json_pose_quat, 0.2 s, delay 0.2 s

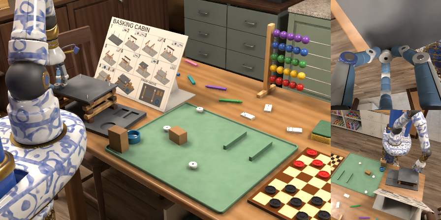R 423 206 131, 0 0 -100, -93 -38 0, 23, tips 0 -20 147, 17 10 148, -18 10 147. Base. Camera -786 -801 840, 79 37 -48, 41 -91 -4
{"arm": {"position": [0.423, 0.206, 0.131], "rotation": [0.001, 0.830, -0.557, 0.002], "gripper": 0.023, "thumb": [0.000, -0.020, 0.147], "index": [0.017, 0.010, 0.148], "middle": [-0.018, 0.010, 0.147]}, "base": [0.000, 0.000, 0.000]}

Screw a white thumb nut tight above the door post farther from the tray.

{"arm": {"rotation": [0.001, 0.811, -0.585, 0.001], "gripper": 0.006, "thumb": [0.000, -0.009, 0.142], "index": [0.004, 0.002, 0.141], "middle": [-0.003, 0.002, 0.140]}}
